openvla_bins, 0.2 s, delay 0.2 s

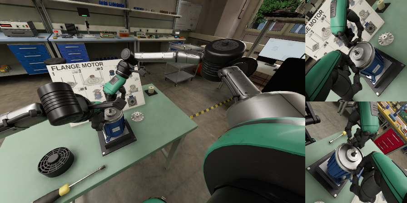R -169 15 487, -6 77 63, -69 42 -59, 0, tips 18 35 106, 19 55 107, 6 44 71, -10 40 63, -21 39 57. L -196 89 394, -9 78 62, 22 63 -75, 0, tips 18 -35 106, 19 -56 107, 7 -43 71, -10 -40 63, -21 -39 57. Base. Head -33 32. Camera 492, 8 -77 -63

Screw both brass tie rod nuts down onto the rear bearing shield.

129 128 128 123 183 172 0 128 128 128 128 128 128 128 128 126 128 128 126 128 128 127 129 128 128 123 182 171 0 128 127 128 128 129 127 128 128 126 128 127 126 128 127 127 128 128 128 128 128
